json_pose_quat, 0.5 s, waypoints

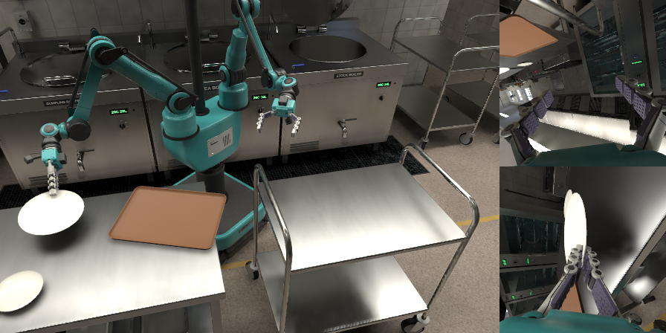R 33 -780 825, 77 -47 -43, -37 23 -90, 3. L 554 -149 994, 40 -88 -26, 91 41 4, 116. Camera 1221 -1054 1699, -52 60 -61, 75 66 0
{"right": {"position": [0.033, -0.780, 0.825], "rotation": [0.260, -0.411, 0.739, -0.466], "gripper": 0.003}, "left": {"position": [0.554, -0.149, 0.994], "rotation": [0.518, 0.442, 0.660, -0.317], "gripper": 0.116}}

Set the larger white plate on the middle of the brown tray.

{"right": {"position": [0.096, -0.731, 0.826], "rotation": [0.314, -0.491, 0.683, -0.441], "gripper": 0.000}, "left": {"position": [0.548, -0.168, 0.979], "rotation": [0.538, 0.533, 0.588, -0.283], "gripper": 0.023}}
